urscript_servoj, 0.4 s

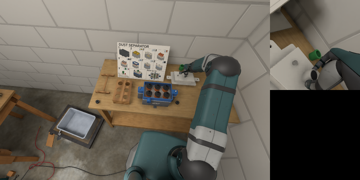R joints -1 57 82 3 -18, 742 11 77, 5 -19 -98, 97 26 0, 15, tips 16 25 124, 16 67 125, 7 44 63. Torso joints 709. Base. Head 21 58. Camera 5 197 826, 49 19 -85, 35 -94 0
servoj([-0.0111, 0.9928, 1.4307, 0.0486, -0.3194])
rq_move(214)
set_thumb([0.016, 0.025, 0.124])
set_index([0.016, 0.067, 0.125])
set_middle([0.007, 0.044, 0.063])
set_torso([0.709])
set_base([0.000, 0.000, 0.0000])
set_head([0.3602, 1.0168])

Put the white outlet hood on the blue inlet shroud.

servoj([-0.0112, 0.9641, 1.4461, 0.0610, -0.3192])
rq_move(253)
set_thumb([0.016, 0.038, 0.120])
set_index([0.017, 0.054, 0.122])
set_middle([0.007, 0.045, 0.063])
set_base([0.000, 0.000, 0.0003])
